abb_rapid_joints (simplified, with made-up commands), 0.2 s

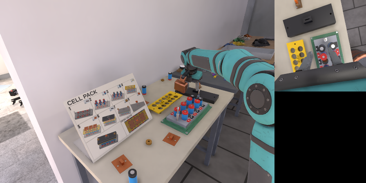R joints 63 9 92 -15 67 -128, 343 -682 148, -12 -31 -95, -94 35 0, 52. Base. Camera 292 273 605, 36 -81 -46, -92 -39 -5
MoveAbsJ [63.4,9.0,91.8,-15.1,66.6,-128.5], v10, fine, tool0;
g_MoveTo 51.9;
Set_base [0.0,0.0,0.0];

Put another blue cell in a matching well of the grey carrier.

MoveAbsJ [59.8,14.1,84.3,-12.9,71.8,-126.4], v300, fine, tool0;
Set_base [0.0,-0.1,0.0];
